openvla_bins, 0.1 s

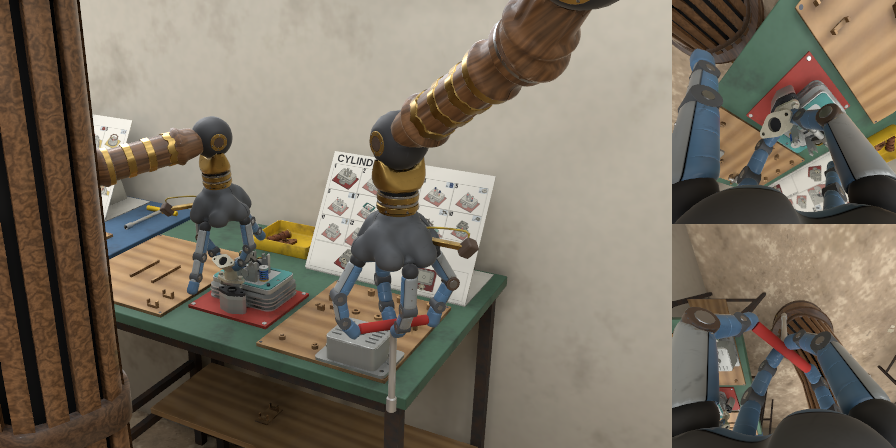R 87 148 1185, 0 93 36, -96 10 -26, 103, tips 0 -61 178, 14 0 178, 0 61 178, -13 0 178. L -231 80 1690, 5 90 44, -88 -17 45, 21, tips 0 19 178, 123 0 175, 0 -21 178, -127 0 172. Base. Camera 807, 0 -93 -36

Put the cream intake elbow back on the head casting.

128 128 128 128 128 128 115 128 128 128 128 128 128 128 128 128 128 128 128 128 134 130 128 128 128 8 128 128 128 128 128 128 128 128 128 128 128 128 128 128 128
